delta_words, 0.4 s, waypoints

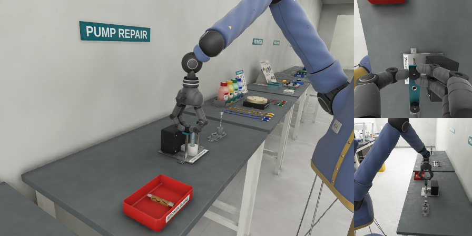R 58 342 885, 0 100 0, -79 0 62, 13, tips 0 -19 157, 15 17 159, -15 16 159. Camera 1289, 1 31 95, 100 -4 0

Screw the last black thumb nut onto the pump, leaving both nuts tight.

R left 2 cw 44 close 13t500519488i500483491m500483491
